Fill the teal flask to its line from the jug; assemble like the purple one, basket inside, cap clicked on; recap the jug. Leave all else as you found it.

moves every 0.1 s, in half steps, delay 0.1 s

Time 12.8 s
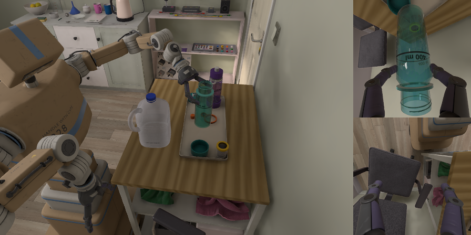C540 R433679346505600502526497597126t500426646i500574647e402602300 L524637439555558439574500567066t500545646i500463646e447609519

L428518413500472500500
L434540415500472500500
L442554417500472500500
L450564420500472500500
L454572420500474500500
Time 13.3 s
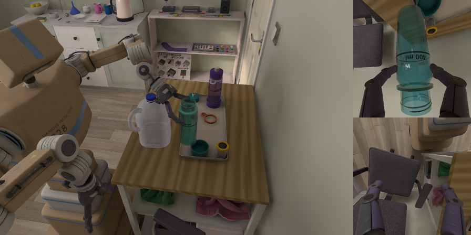C540 R433679346505600502526497597126t500426646i500574647e402602300 L507644417569558455555499584066t500545646i500463646e450607501

L462574430500480500500e497524389
L465578437498484501500
L474570453
L483558471500500500500
L487542484500506500500
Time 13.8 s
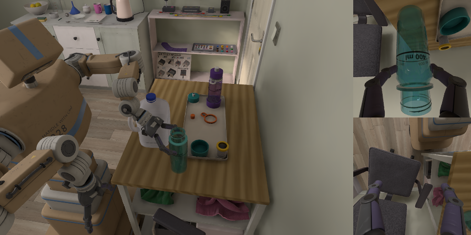C540 R433679346505600502526497597126t500426646i500574647e402602300 L498664398575557467540500592066t500545646i500463646e450614474

L492526493500508500500
L495520498500508500500
L496516500500508500500
hold
L497502504
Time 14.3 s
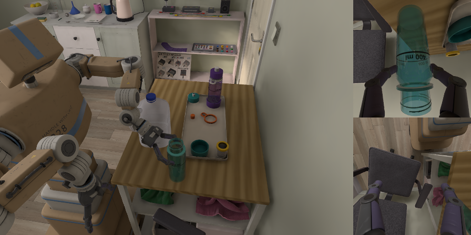C540 R433679346505600502525497597126t500426646i500574647e402602300 L496673395573557463545499589066t500545646i500463646e451620474

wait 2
Rt500498499i500502499
Rt500491495i500509495
Rt500482488i500519489
Rt500477483i500525484
Rt500481485i500521486
